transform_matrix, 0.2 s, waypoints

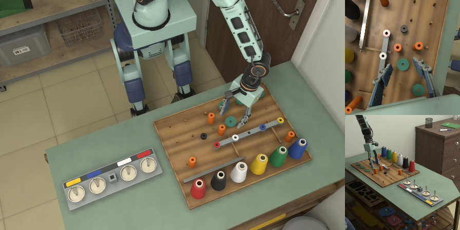R 482 146 57, 6 -23 -97, -91 -41 4, 70. Base. Camera 993 -283 1221, -45 17 -87, 38 93 -2
matrix: 0.410 -0.910 0.060 0.482 -0.882 -0.413 -0.229 0.146 0.233 0.041 -0.972 0.057; gripper: 0.070
base: 0.000 0.000 0.000

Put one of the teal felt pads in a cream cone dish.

matrix: 0.406 -0.912 0.062 0.482 -0.882 -0.409 -0.233 0.146 0.238 0.040 -0.970 0.038; gripper: 0.056
base: 0.001 0.000 0.001
